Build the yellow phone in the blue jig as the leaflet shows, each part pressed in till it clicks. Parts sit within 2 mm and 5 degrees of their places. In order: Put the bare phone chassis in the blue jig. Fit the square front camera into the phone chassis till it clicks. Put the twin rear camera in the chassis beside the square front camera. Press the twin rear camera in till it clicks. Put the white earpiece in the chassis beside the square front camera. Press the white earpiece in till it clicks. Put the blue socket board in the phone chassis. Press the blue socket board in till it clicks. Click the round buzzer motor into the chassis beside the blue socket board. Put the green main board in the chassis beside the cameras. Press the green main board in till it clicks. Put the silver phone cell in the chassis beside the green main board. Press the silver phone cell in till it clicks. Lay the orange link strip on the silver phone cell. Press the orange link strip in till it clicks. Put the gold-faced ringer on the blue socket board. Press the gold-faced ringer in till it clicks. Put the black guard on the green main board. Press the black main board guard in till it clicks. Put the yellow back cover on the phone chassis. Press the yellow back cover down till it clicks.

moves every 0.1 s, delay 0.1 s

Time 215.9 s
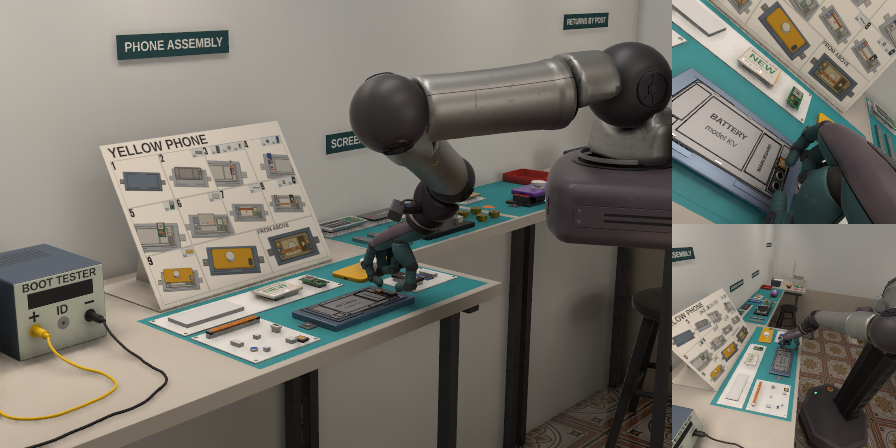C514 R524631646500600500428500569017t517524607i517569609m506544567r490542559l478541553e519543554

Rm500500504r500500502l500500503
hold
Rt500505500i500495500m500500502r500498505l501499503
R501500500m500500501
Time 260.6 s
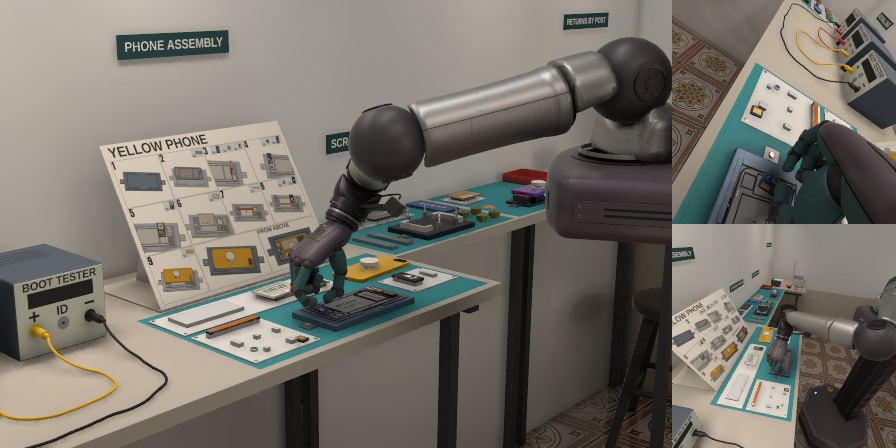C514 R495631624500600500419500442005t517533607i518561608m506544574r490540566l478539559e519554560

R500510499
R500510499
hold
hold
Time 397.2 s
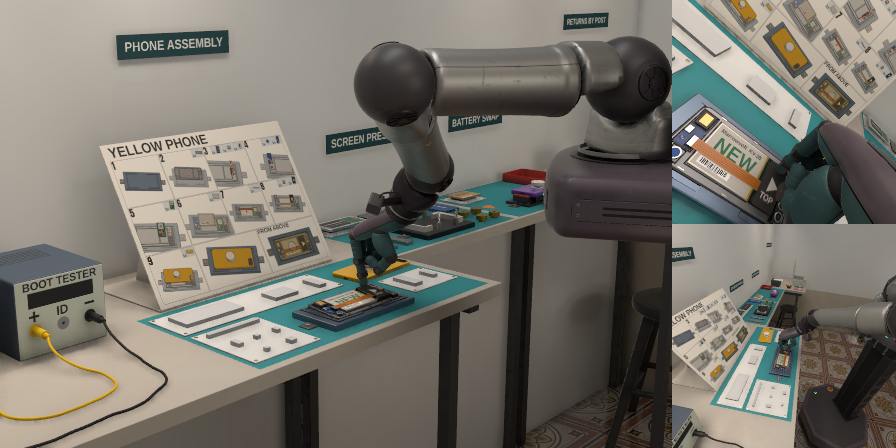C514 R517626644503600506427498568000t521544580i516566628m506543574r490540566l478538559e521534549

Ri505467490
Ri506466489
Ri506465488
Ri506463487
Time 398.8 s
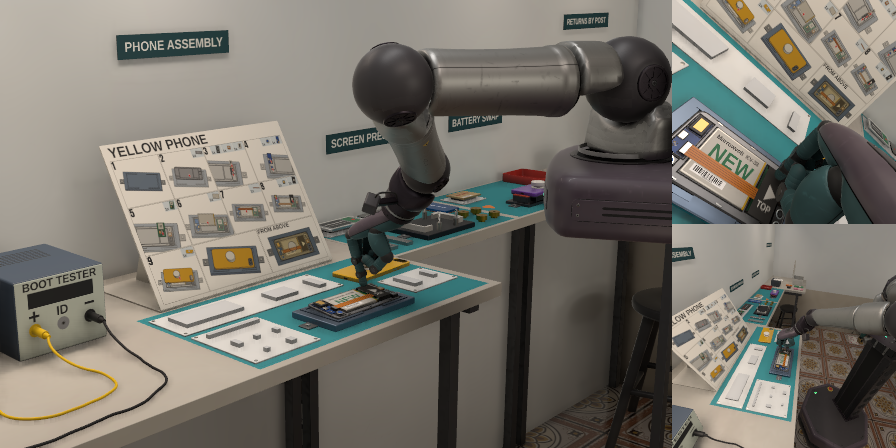C514 R515626645503600506427498568000t521544580i516557627m506543574r490540566l478538559e520534550

Ri508464482
Ri508464482
hold
Ri502493496
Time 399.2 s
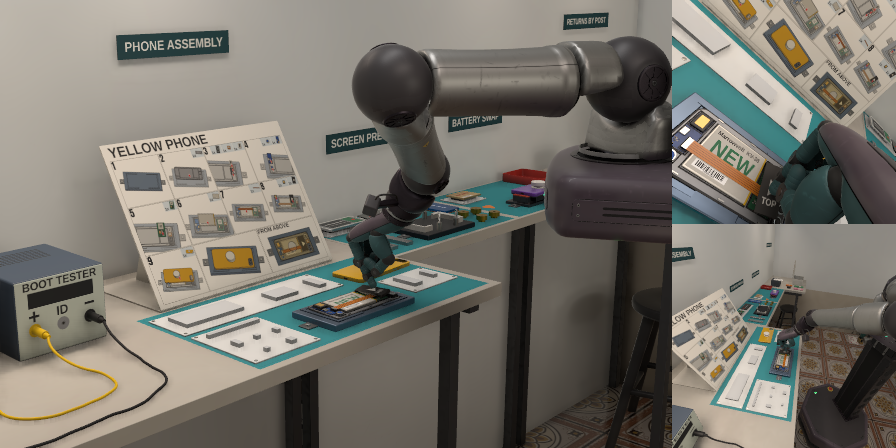C514 R516627645504600505427499568000t521542581i520533618m506543574r490540566l478538559e520534550

Ri499504502
Ri499507504
Ri499507504
Ri499505502
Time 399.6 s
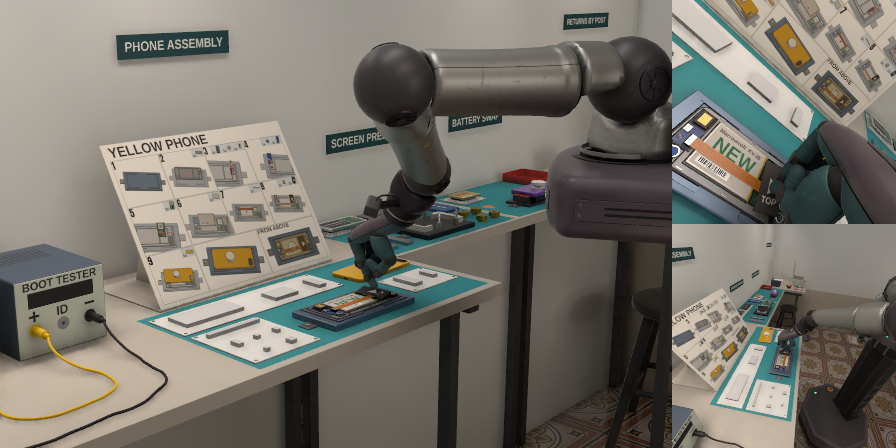C514 R516627644505600505427500568000t521543581i519540621m506543574r490540566l478538559e520534550

Ri499503501
R501499501
Ri500502501
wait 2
R501493501i499502501
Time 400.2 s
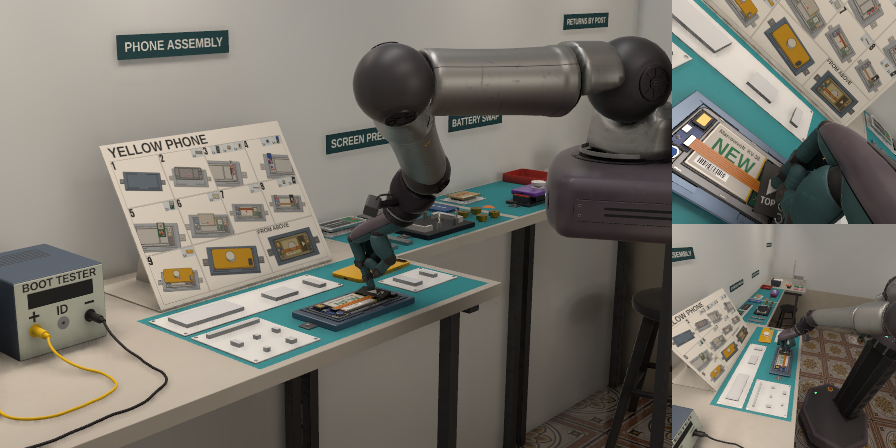C514 R516627645505600505427500568000t521543581i518545624m506543574r490540566l478538559e520534550

R501487501i499502501
R501487501
Ri500502501
hold
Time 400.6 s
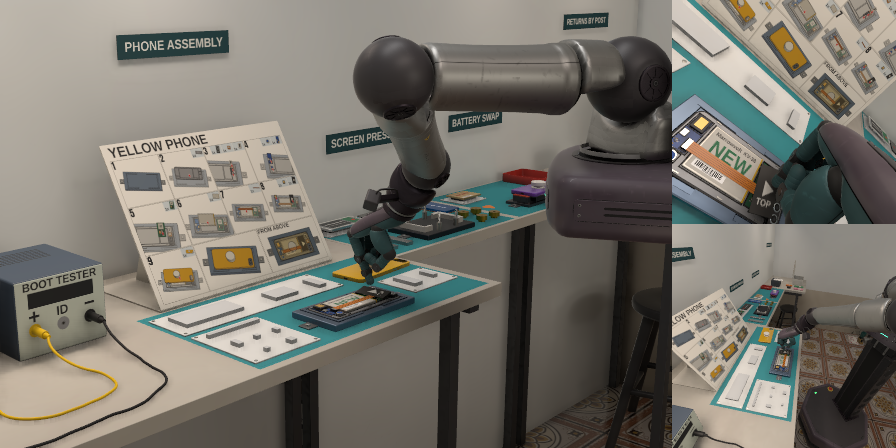C514 R516624645505600505427500568000t521544580i517547624m506543574r490540566l478538559e520532550

hold
hold
Rt500501502i499504501
Rt499499517i498518504
Rt497482538i497538504
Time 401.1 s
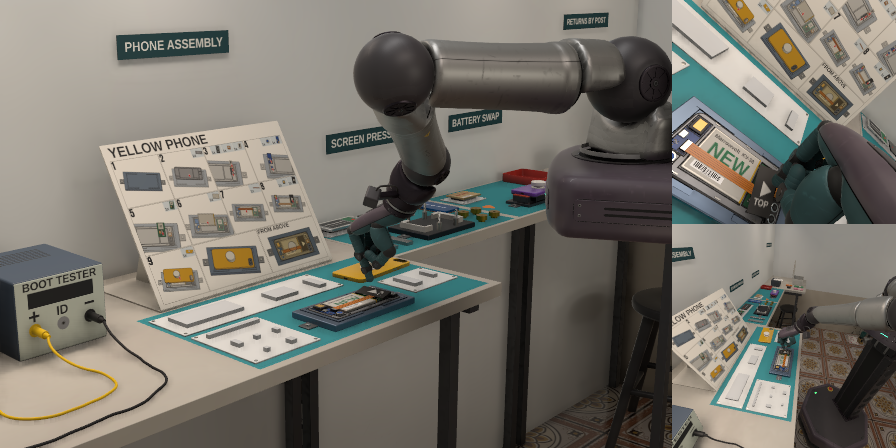C514 R516624645505600505427500568000t521544582i517548625m506543574r490540566l478538559e520531550

Rt495453540i498550499l501501500
Rt496449525i500541496
Rt497462506
Rt499483498
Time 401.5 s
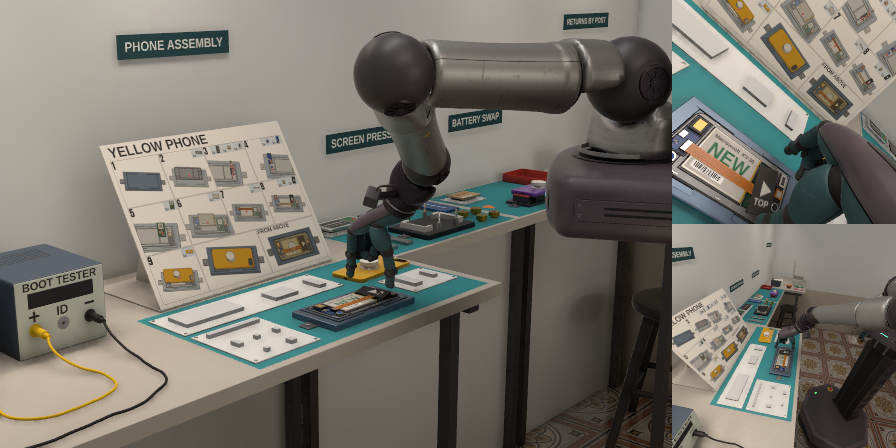C514 R516624645505600505427500568058t516498625i515598626m506543574r490540566l478539559e520531550

Ri500505498
hold
R502500500500499500500t500511501i500488501
R502501500500498501500t500515501i500488501
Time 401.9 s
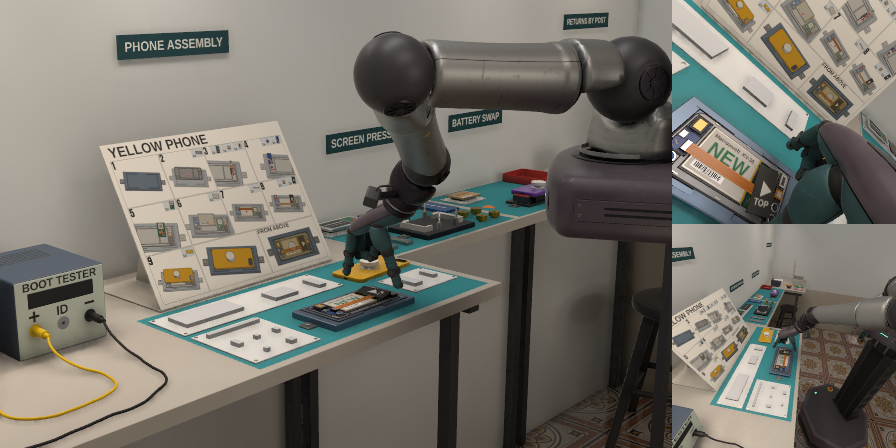C514 R516624645505600505427500568069t515489623i516602625m506543574r490540566l478539559e520531550

R502502500499497501500t500514498i500490499
R502502500499496501500t500510494i500491490
R502503500499496501500t500506493i500492489
R502503500499496502500t500503494i500496492
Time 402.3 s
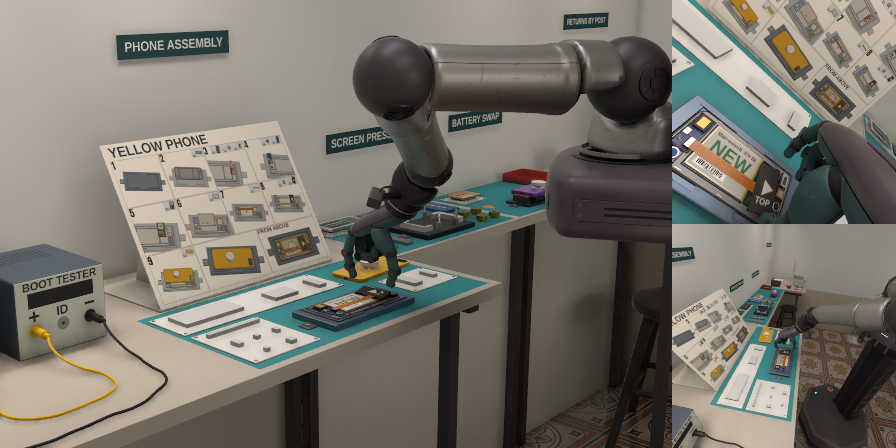C514 R516624644504600504425500566042t515507621i516585620m506543574r490540566l478539559e520532551

R502503500499496502500t499504492i499499495
R502503500499495502500t500504498i500498500r500500499
R502503500499495502500t500502497i500499498
R502503500499495502500t500500498
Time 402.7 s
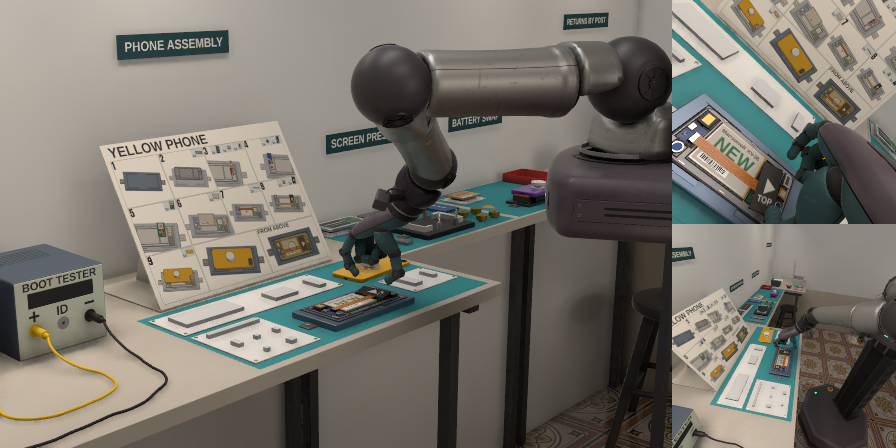C514 R516625644502600504422499562036t515512614i515581615m506543574r490540566l478539559e519535552

R502503500499496501500
R501504499499496501500
R501504499499496501500
R501504499499495502500
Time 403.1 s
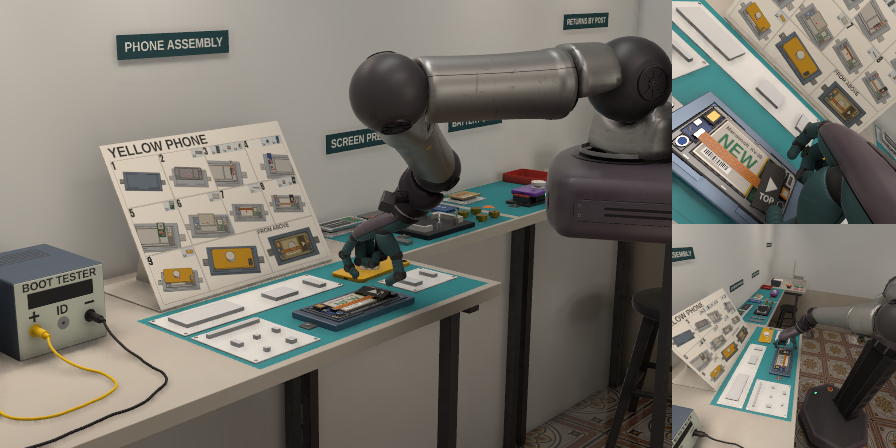C514 R517627644500600503419499558036t515512612i515581613m506543574r490540566l478539559e519537554

R502503500499496502500
R502503500499496502500
R502502500499497501500
hold
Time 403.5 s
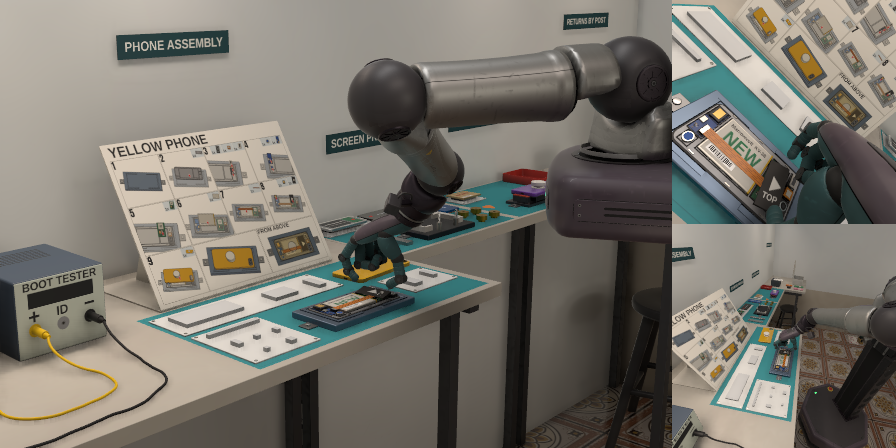C514 R517628644499600502416498555036t515512612i515581613m506543574r490540566l478539559e518539555

hold
hold
R501504500
R501509500
R501512500
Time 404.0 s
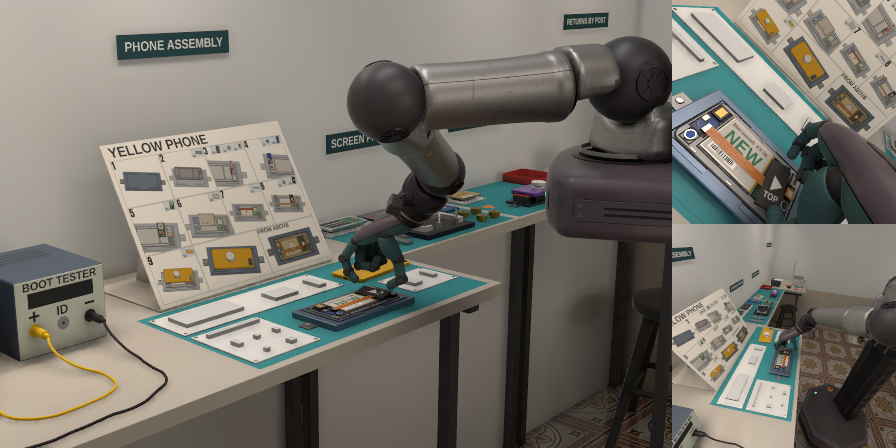C514 R517628643498600501416498554036t515512612i515581613m506543574r490540566l478539559e518540556

R502511500
hold
R501504500
hold
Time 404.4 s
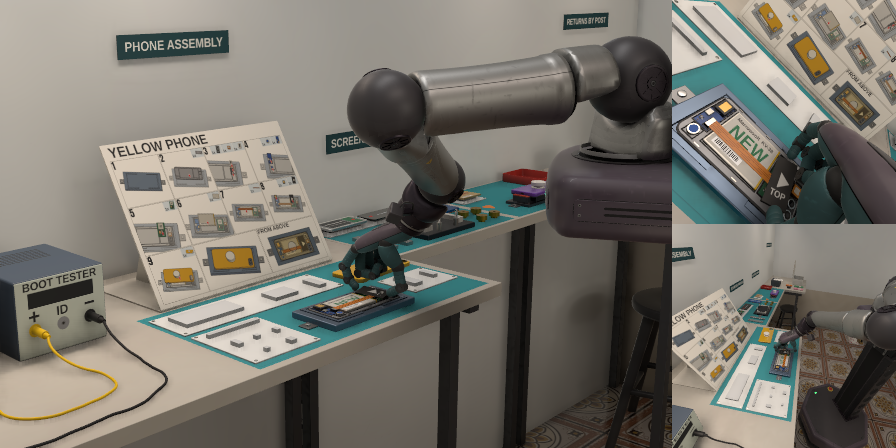C514 R517632643498600501416498554036t515512612i515581613m506543574r490540566l478539559e518543556

hold
hold
Rt501505495i501496495
hold
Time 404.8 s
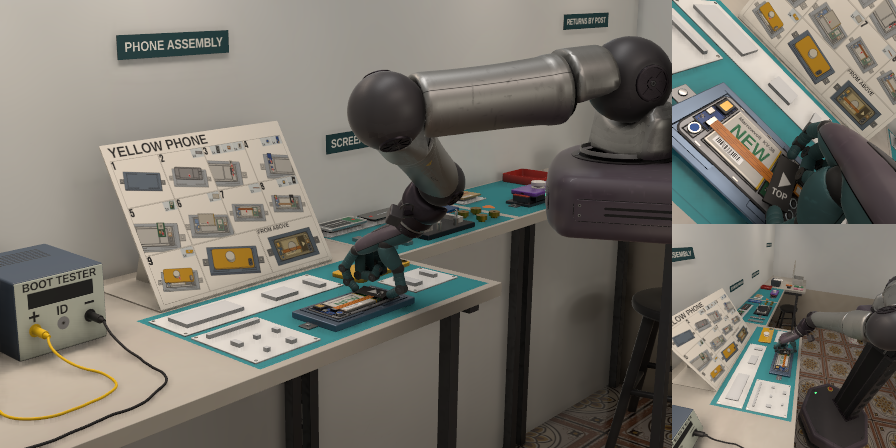C514 R517632643498600501416498554036t515512611i515581613m506543574r490540566l478539559e518543556

Rt501505496i501496496
Rt499500503i499499502
Rt499501503i500496502m500500497r500500497l500500498
Rl501500497
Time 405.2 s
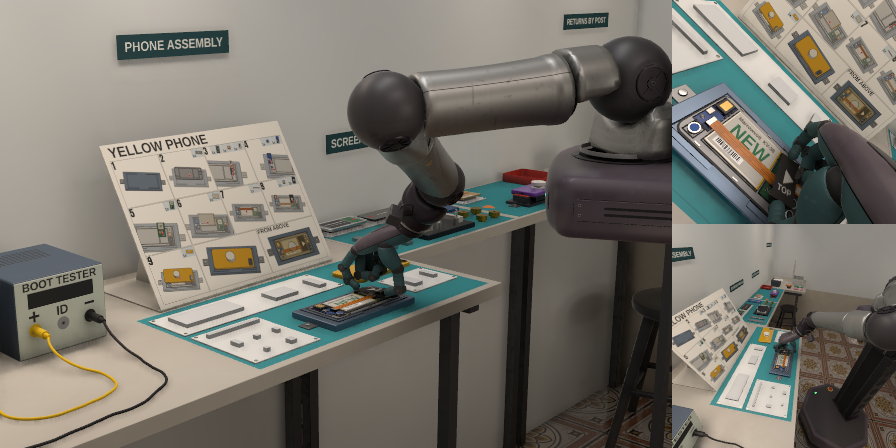C514 R517632643498600501416498554031t515515609i516579609m506543574r490540566l478539559e518543556

R502501501t500503500m500500497r500500497
R502502501m500500497r500500497l501501498
Rm500500497l501501498
R502503500m500500497r500500497l500500498
Ri500498500m500500497r500501497l500500498
R502503500m500500497l500500498
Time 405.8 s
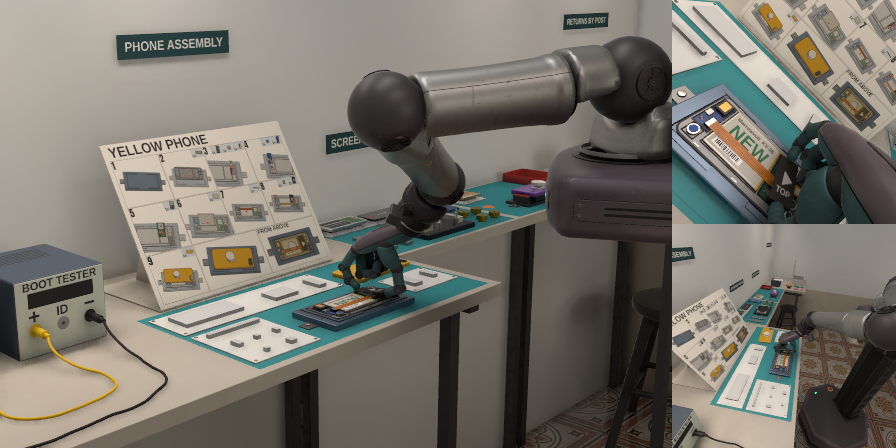C514 R517632643498600502416497554031t515515610i516578610m506544568r490540561l479540555e518543556

hold
Rm500501498r500501499l500501499
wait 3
R502501500
R502500500
R502499500
R502498501
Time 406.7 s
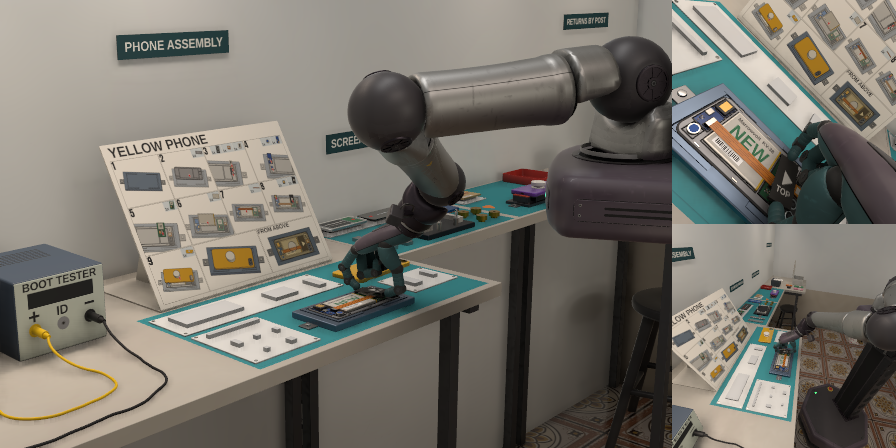C514 R517632643498600502416497554032t515515610i516578610m506545565r490541558l478541552e518543556

R502497501r500501499
Rt500503499i500497499
hold
hold
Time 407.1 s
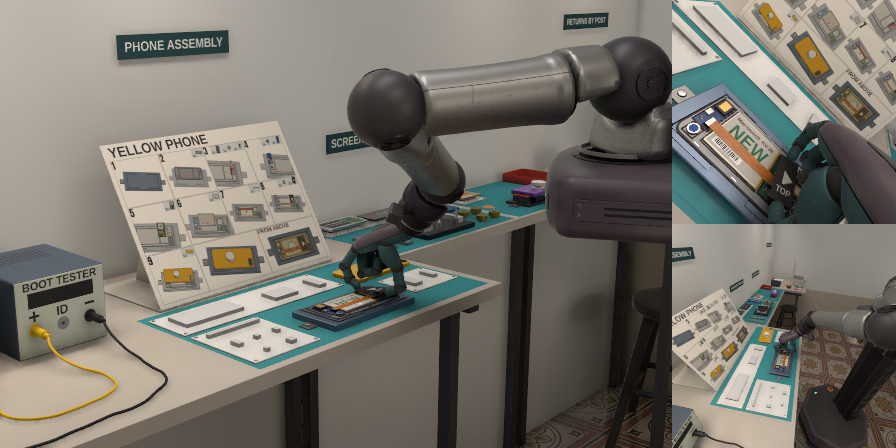C514 R517631643498600501416498554031t515515610i516579611m506545565r490542557l478541552e518542556

hold
R501498500
R501497500
R501498500501502502500
R501499500502505504500
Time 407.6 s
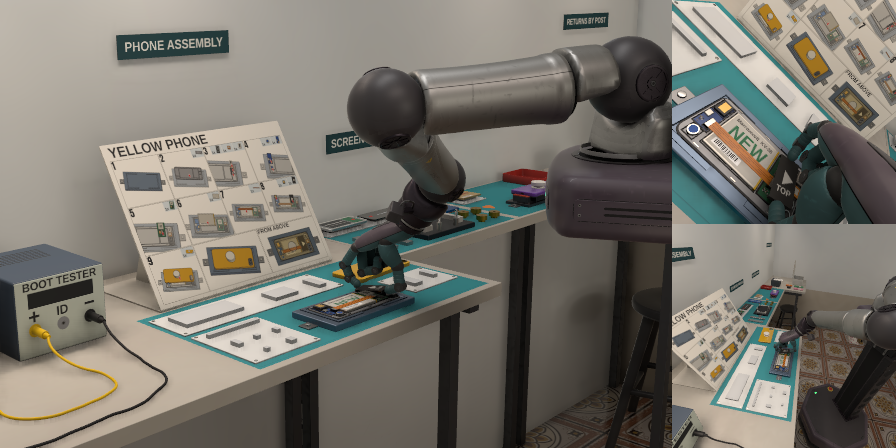C514 R517631643498600501416498554031t515516610i515579610m506545565r490542557l478541552e518542556

R501500500502507505500
R501500499502508505500
R501500500502507505500
R501500500502506504500e504506489
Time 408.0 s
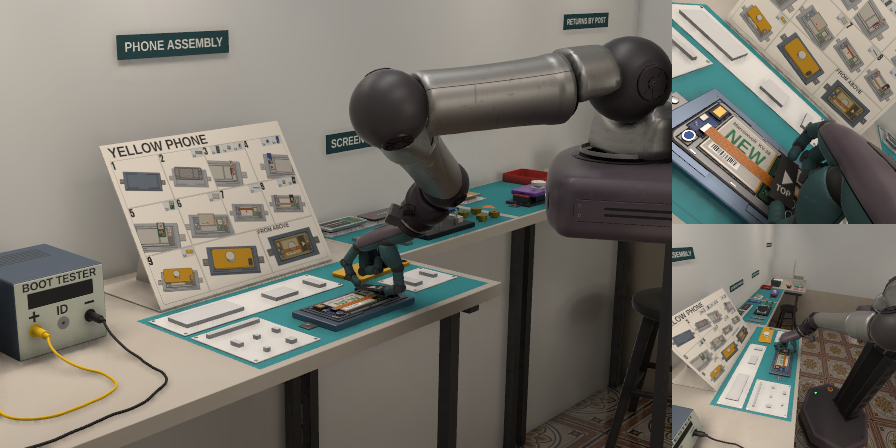C514 R517631643494600504420493559031t515516610i515579610m506545565r490542557l478541552e519542554

hold
hold
hold
hold
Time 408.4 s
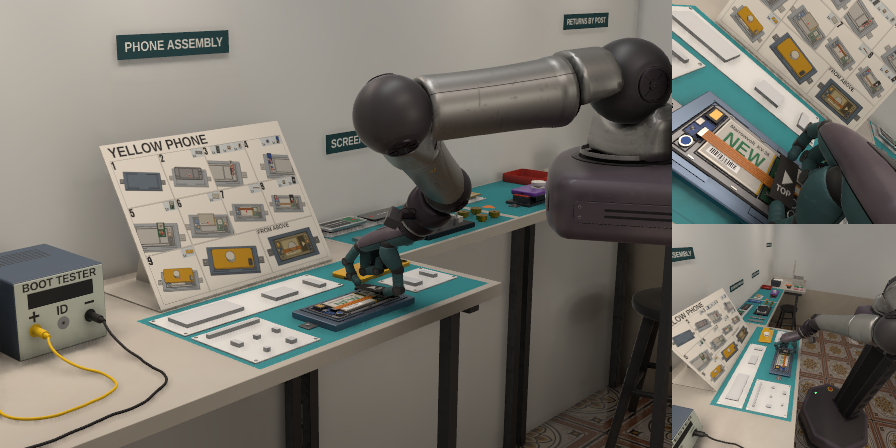C514 R516631643491599506423490562031t515516610i515579610m506545565r490542557l478541552e520544552

hold
R501499500
Re500501500
hold
Re500503499
Re500503499
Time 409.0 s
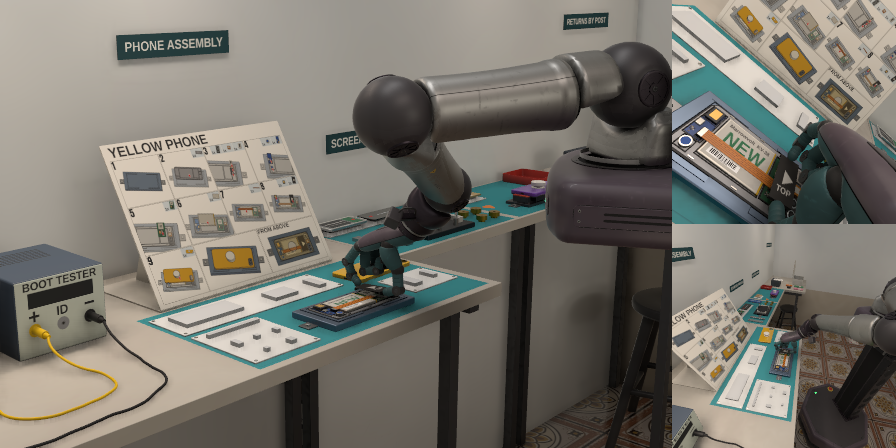C514 R517631643491599506423489562031t515516610i515579610m506545565r490542557l478541552e520544551

Re500505498
Re500506497
Re501503498
Re501502499
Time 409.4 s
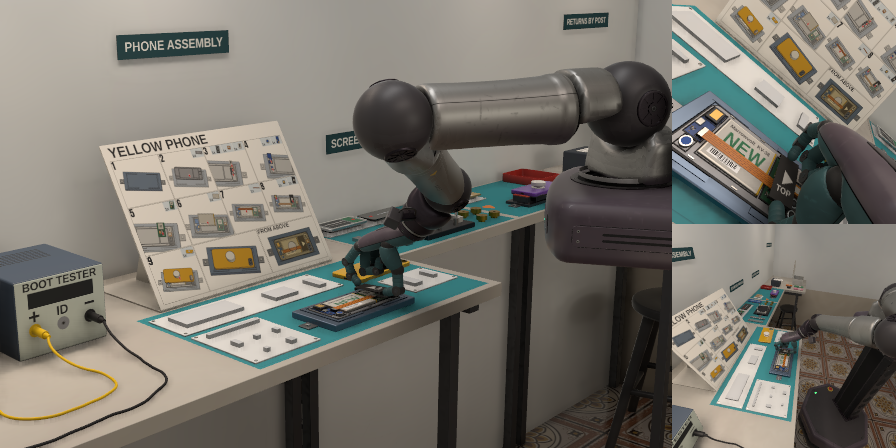C514 R516631643491599506423490562031t515516610i515579610m506545565r490542557l478541552e520545551

Re502503499
Re502505498
R501500501e502504498
Re502504499
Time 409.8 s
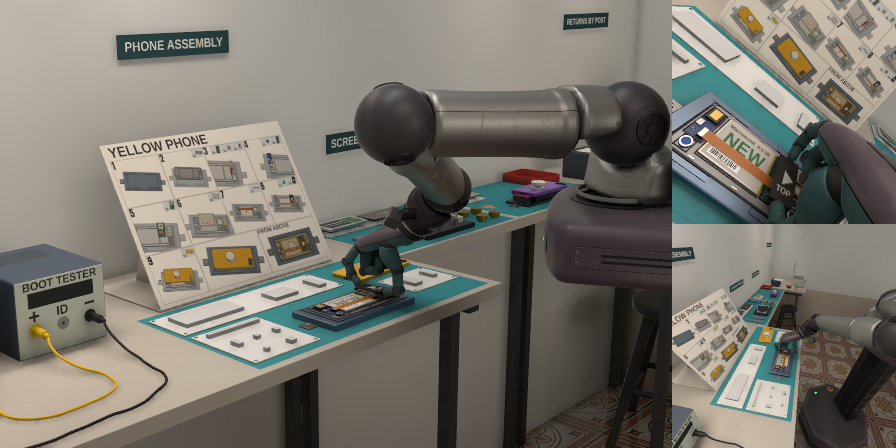C514 R516631643491599506423489562031t515516610i515579610m506545565r490542557l478541552e520546550

hold
hold
hold
hold
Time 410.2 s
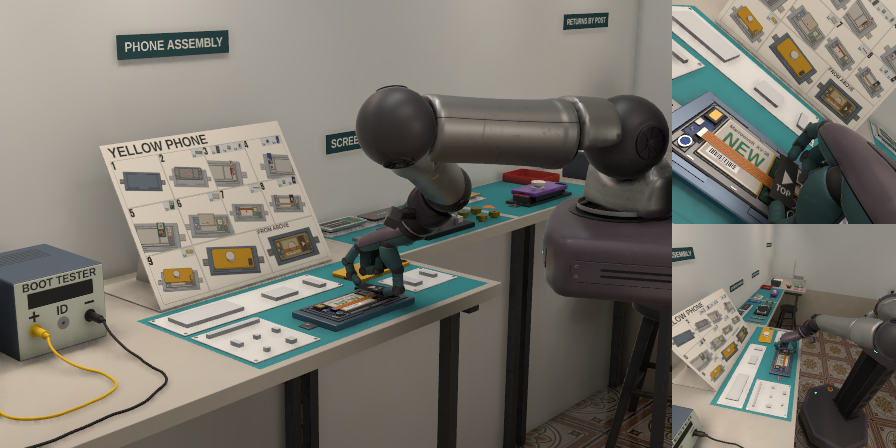C514 R516631643491599506423489562031t515516610i515579610m506545565r490542557l478541552e521547549

R501501500501504503500
R501501499502508505500
R502501499502508505500
hold
hold
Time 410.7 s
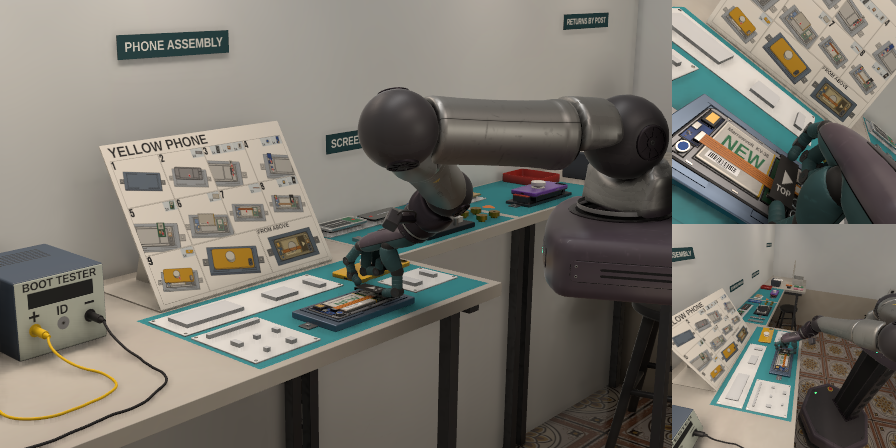C514 R516631643488599508427486566031t515516610i515579610m506545565r490542557l478541552e522548547

hold
hold
R500501501
R500502501500500501500
R500503501
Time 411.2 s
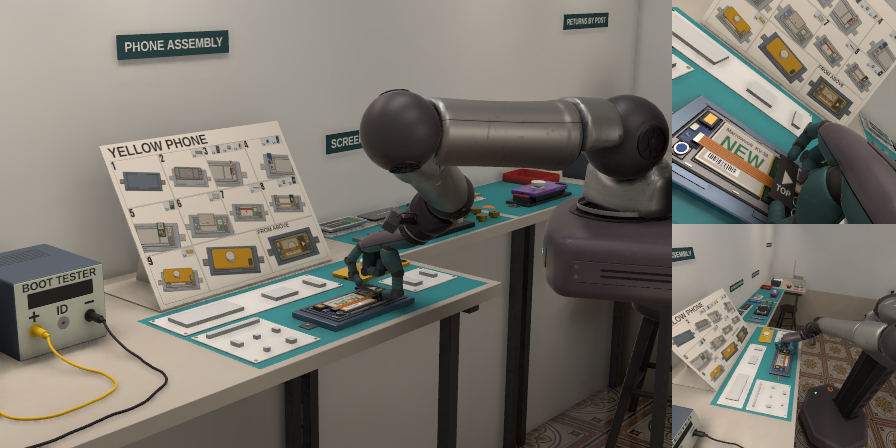C514 R516631643487599508428485568031t515516610i515579610m506545565r490542557l478541552e522548547

R501504501501500501500
hold
hold
hold
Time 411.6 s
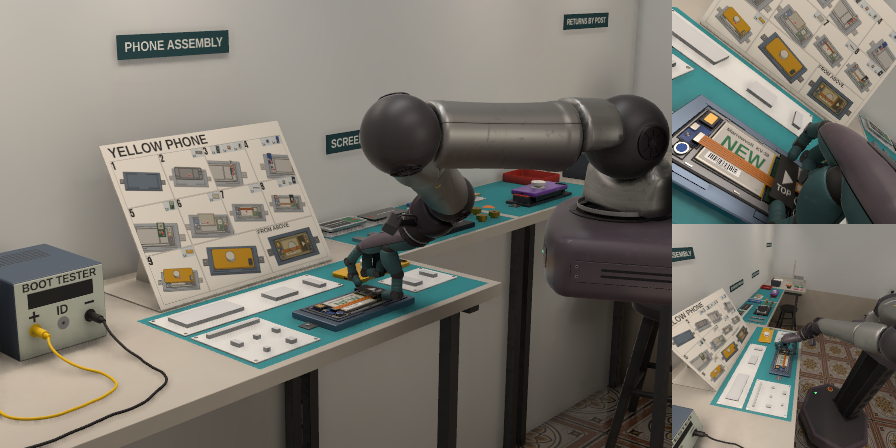C514 R516632643486599509428484568031t515516609i515579610m506545565r490542557l478541552e522549546

Rt499502500i501496499
hold
hold
hold
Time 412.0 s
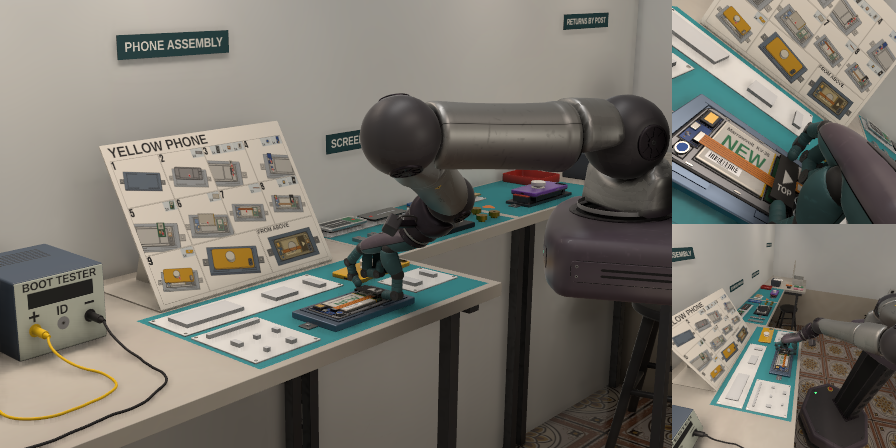C514 R516632643486599509428484568031t515516608i516579610m506545565r490542557l478541552e522549546

hold
hold
R501501502
R501500502
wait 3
R502499501t500501500i500498499
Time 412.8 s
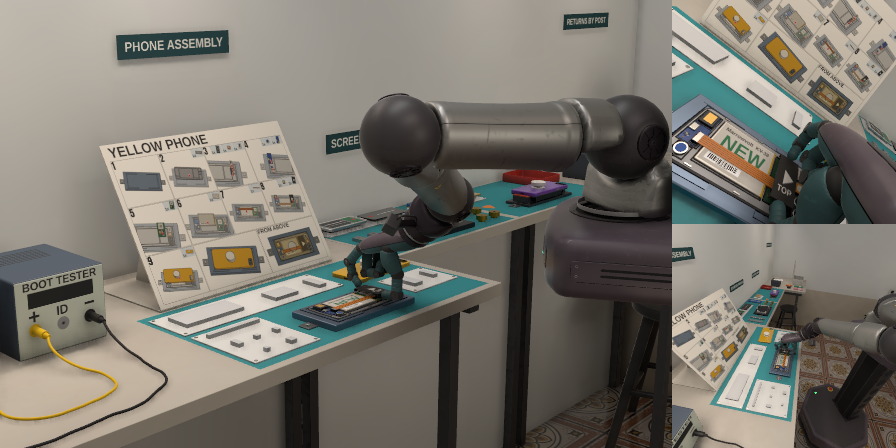C514 R516632643486599509428484568031t515516608i516579610m506545565r490542557l478541552e522549546

Rt500500499i500500501
R501497501t500498503i500502504
R501496501t499497505i500503505
Ri500502502
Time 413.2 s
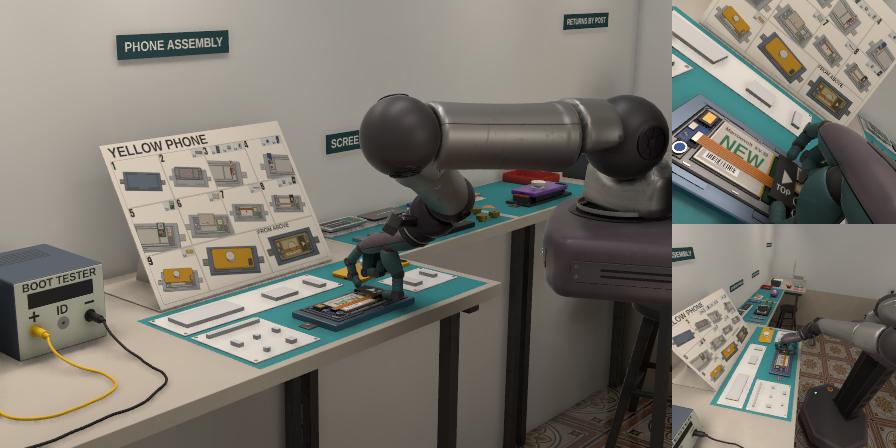C514 R516631643486599509428484568032t515515609i516580613m506545565r490542557l478541552e522549547

hold
hold
hold
R502498500t500497500
R502496499
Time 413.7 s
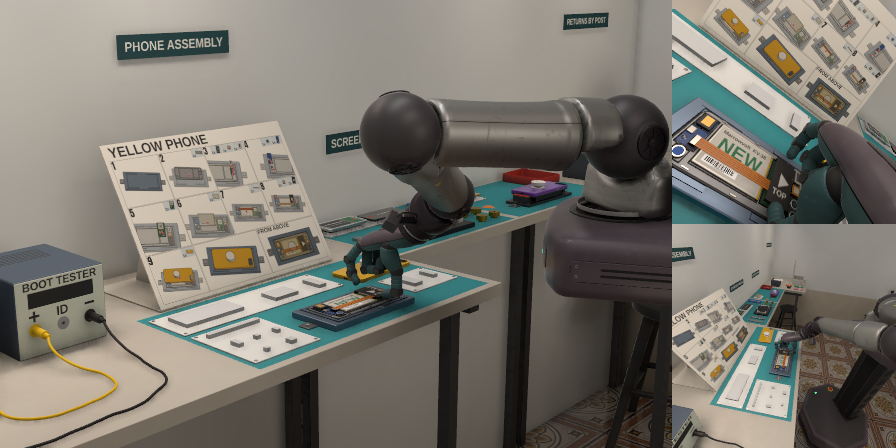C514 R516630644486599509428483568033t515515612i516582614m506545565r490542557l478541552e522548546

R502492499t500496500
R501490500t500498501m500499503r500500502l500500502
R501488502497500497500m500500506l500500503
R502487504495500494500i499501500m500500506r500498506l500500503
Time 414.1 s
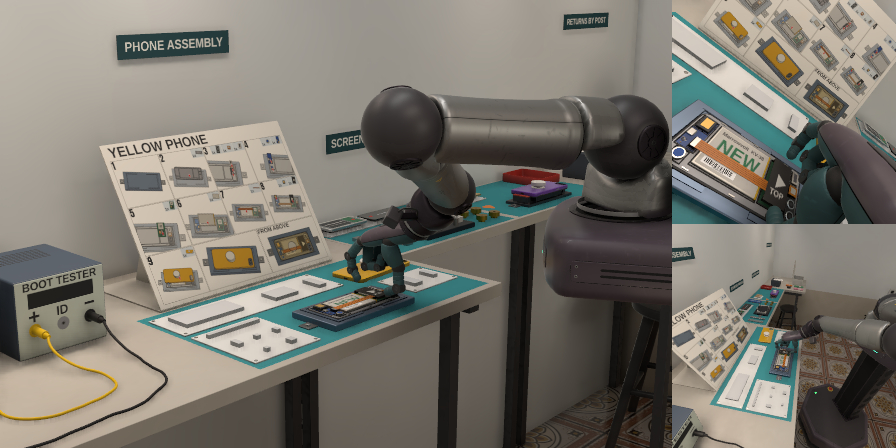C514 R516628643486599509428484568037t514511613i516582614m506544566r490542558l478541553e522547546

R502488506493501490500m500500506l501498504
R503490506492501488500r500500504
R502493505494501490500r500500502l501499503
Rm500500501r500500502
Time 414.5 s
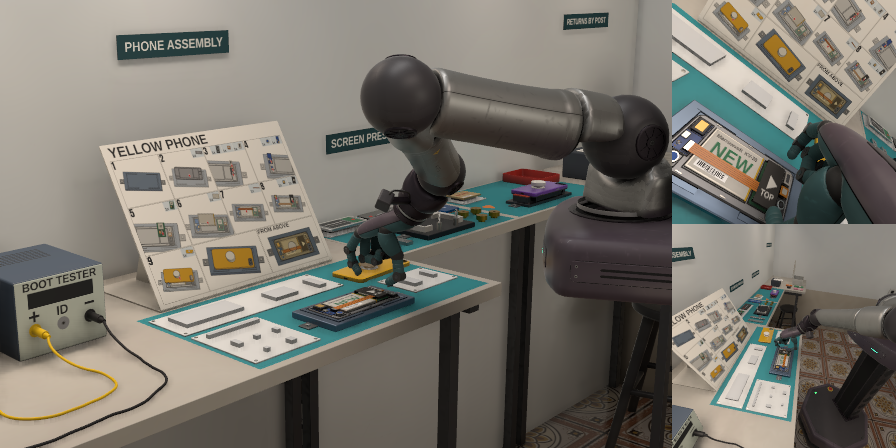C514 R517625644496600502428496569037t515511613i515582614m506544573r490541564l479539558e522538550

hold
Rm500500501r500500501l500500501
Rr500500501
hold
Rt501500500i500501501
Rt515507502i501507501m500500505r500500501
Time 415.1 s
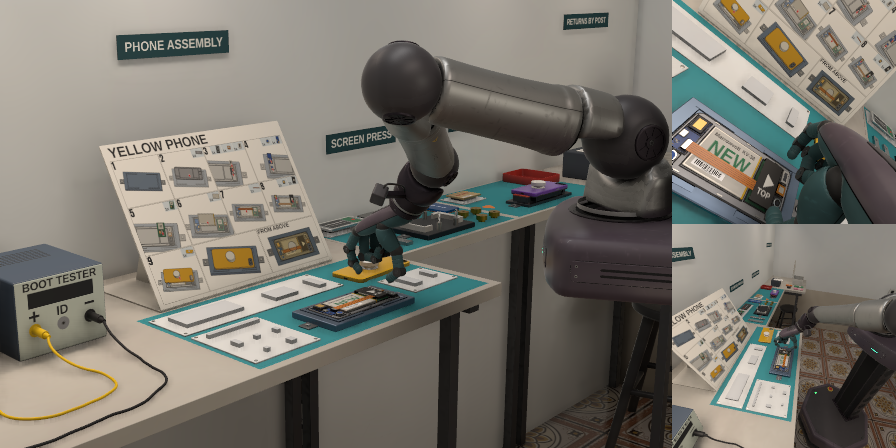C514 R517624645500600500428500569037t515511613i515582614m506544574r490540566l479539560e522534552

Rt541526500i503530501m499511532r499500517l500499506
Rt553547487i506544495m497554551r496526548l496508530
Rt541563471i507544486m498597528r493578546l487542543
Rt509565463i508528485m500596493r493598515l480577522
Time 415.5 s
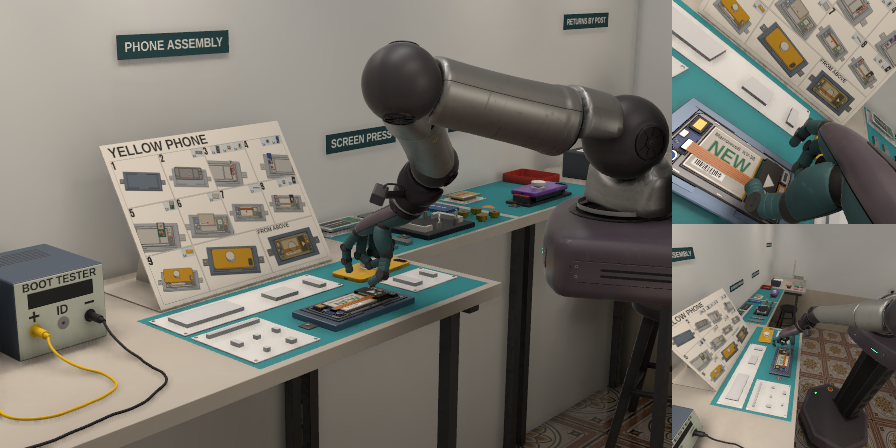C514 R517625645500600500428500569036t555533614i517612616m505556610r489541589l480539570e522534551

Rt487548470i506514489r496576484l482570498
Rt484526483m501512492r500524488l495537486
Rt491506499i498492508m500492506r500503497l500512490
Rt495487510i491462525m499454521r501476513l502498501
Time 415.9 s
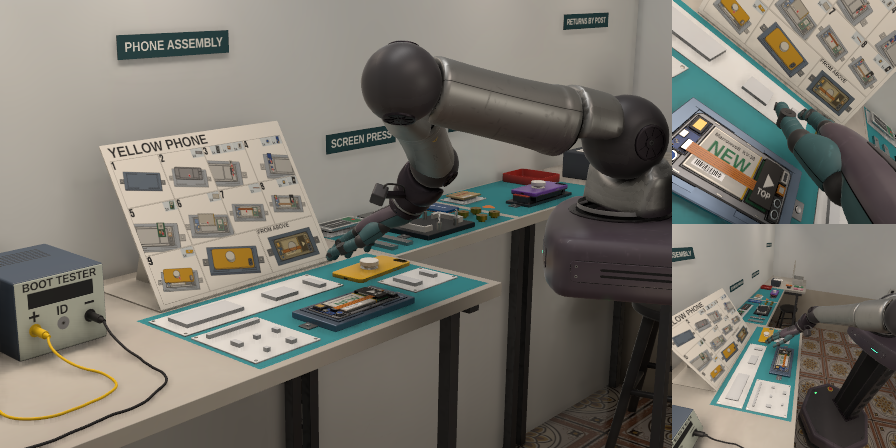C514 R517625645500600500428500569030t562600575i526640600m505650605r483639604l458616592e522534552

Rt488472514i491431527m500412500r504433510l507462514
Rt477460508i495424515m502410463r507410476l515427497
Rt469458496i500444501m502445454r506431452l515431468
Rt476470494i501474496r503472454l504462457
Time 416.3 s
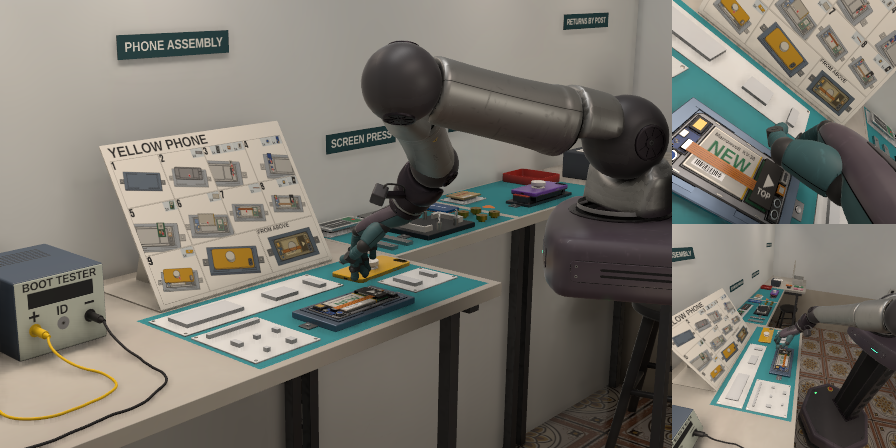C514 R517625645500600500428500569000t547576588i516576629m504560609r486568614l473577603e522534551

Rt487484495m500497491r501496478l504491474
Rt493496497i500497499m500499494r500500492l504500491
Rt496499499m500500495l502500497
R502505500t497499499
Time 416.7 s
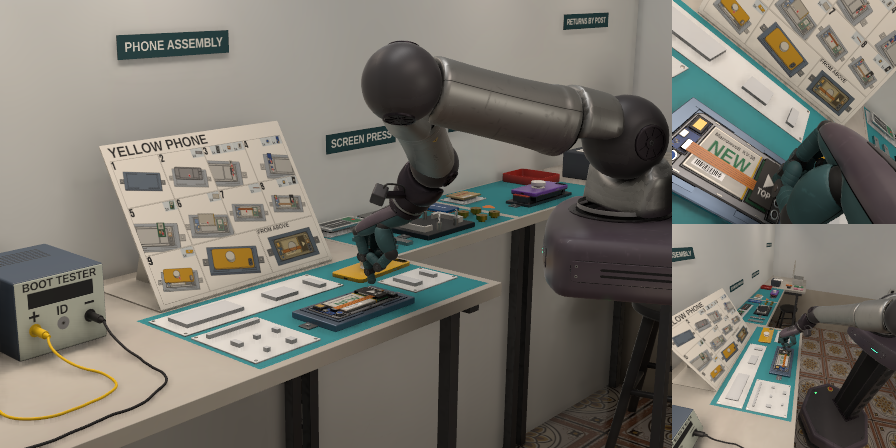C514 R517625645500600500428500569000t524545582i517549625m506543578r490540567l476538562e522534551

R502509499
R502512499
R502510500
R502507501
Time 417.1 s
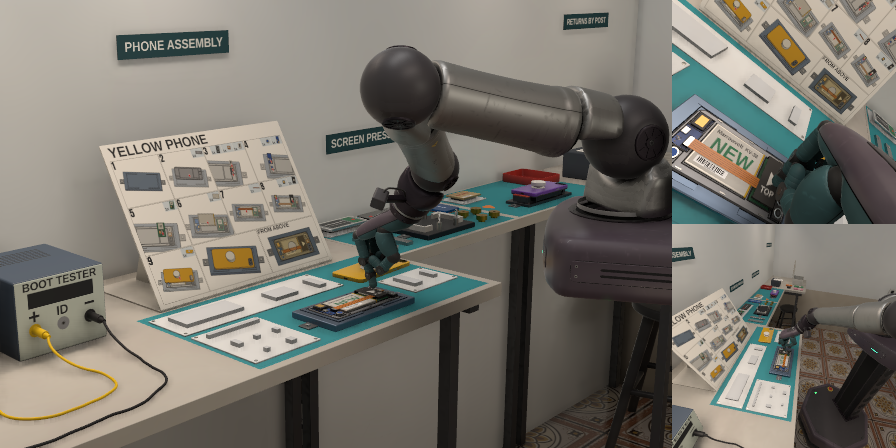C514 R518627644500600500428500569000t521544581i517547624m506544575r490540566l478539560e522536551

hold
R501502499
R502502498
hold
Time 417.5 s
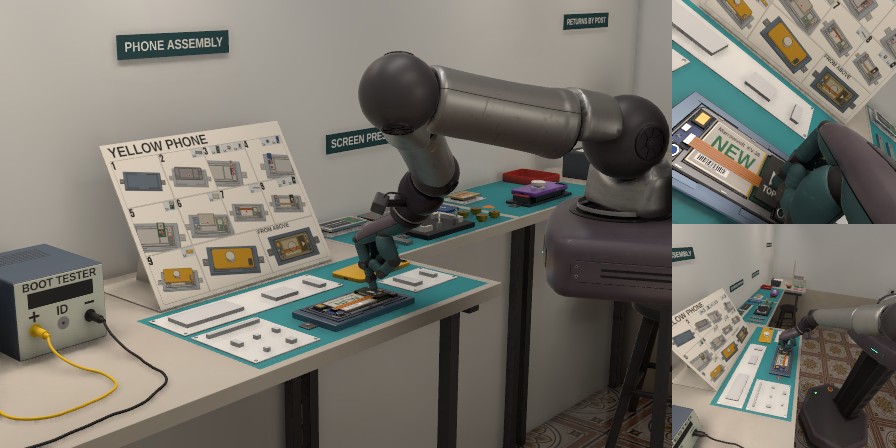C514 R518628644500600500428500569000t521544581i517546624m506544575r490540566l478539560e522537552

R502502497i500503501
hold
hold
hold
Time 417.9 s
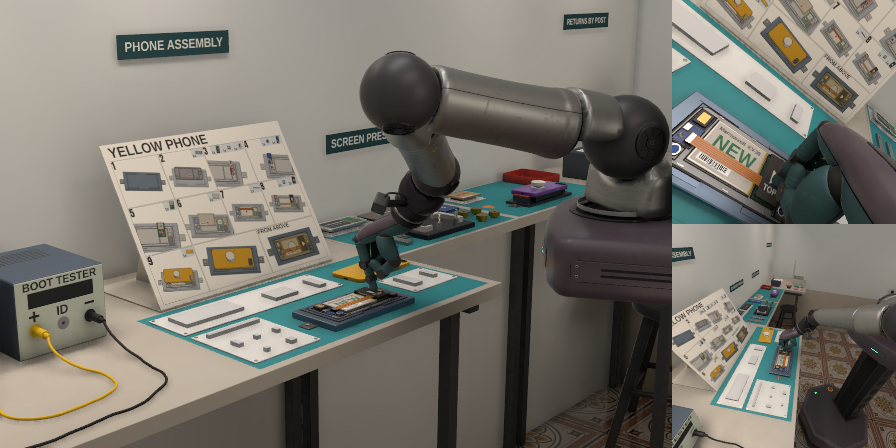C514 R518628644500600501428499569000t521544581i517548625m506544575r490540566l478539560e522537551

hold
R502502499i499502500
R502501499
hold
R503501499i499503501
Ri499504501
Ri499503501
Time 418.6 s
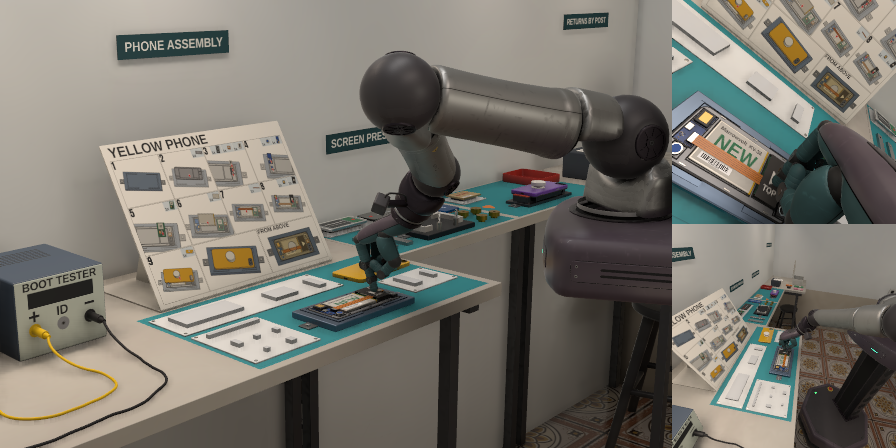C514 R518628644500600500428499569000t521544581i517548624m506544575r490540566l478539560e522537551

Ri500501500
hold
hold
R502503500i500498499
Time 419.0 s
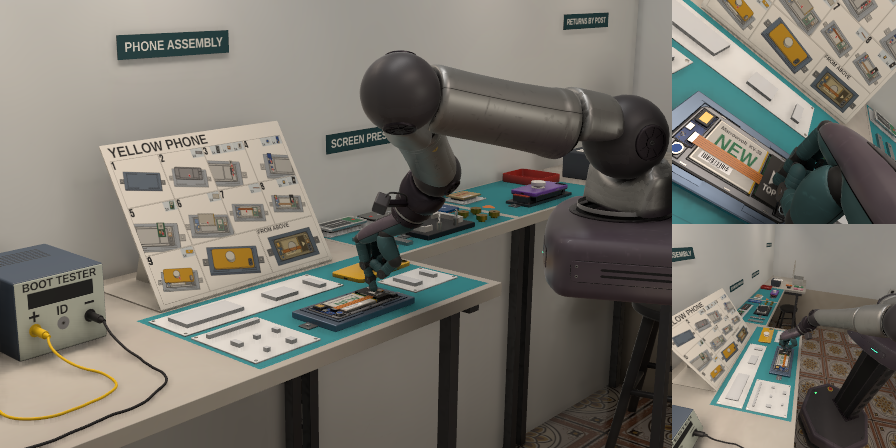C514 R518628643500600500428499569000t521544581i517550625m506544575r490540566l478539560e522537551

R501505500i500499500
R501510500
R502515500i500498500
R502518500i500501500
